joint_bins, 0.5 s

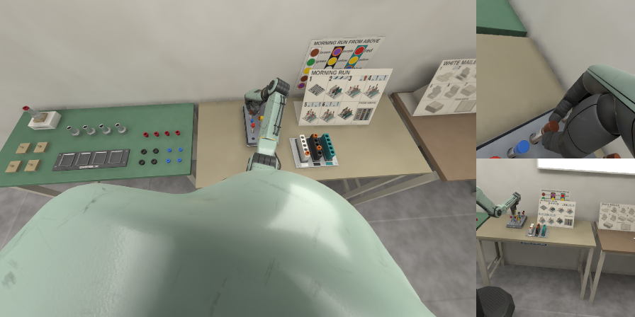R joints -12 33 71 29 -80 -50, 700 241 109, -1 0 -100, 46 89 0, 4, tips 19 40 148, 21 73 150, 8 53 86, -13 49 76. Torso joints 745. Base. Camera 86 27 853, 39 19 -90, 44 -90 0

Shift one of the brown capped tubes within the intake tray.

128 136 151 127 101 143 0 128 128 128 128 128 128 128 127 127 128 128 128 128 128 128 128
